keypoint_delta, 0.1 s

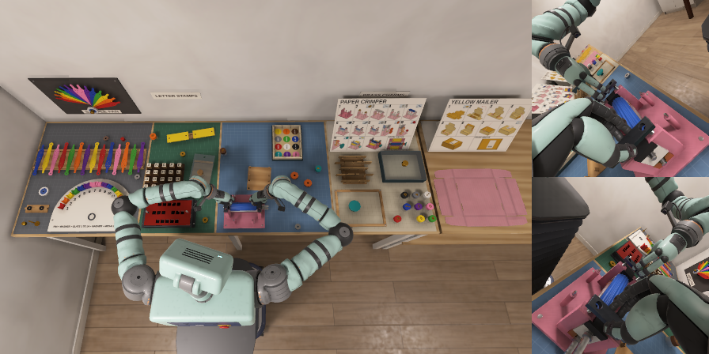R -28 1274 375, 1 100 -1, -100 1 0, 13, tips 13 26 105, 21 50 105, 6 52 105. L -177 1273 375, 0 100 -1, -100 0 -1, 13, tips 13 -26 105, 20 -51 106, 5 -51 105. Base. Camera 1420, 0 93 37, 100 0 0

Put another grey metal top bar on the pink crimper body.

R500505500487499500512499500t503520493i497488495m500491496 L501505500512501500487501500t502479493i498510497m500510495 B500500500
